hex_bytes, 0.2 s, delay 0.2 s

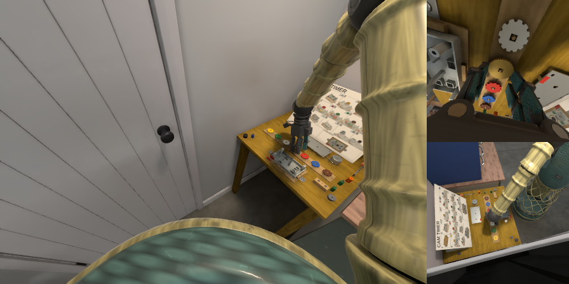R 463 577 516, 19 93 -31, 86 0 52, 46. Camera 1414, 0 72 70, 100 0 0

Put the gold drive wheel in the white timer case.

7A67E47458067FC801A42
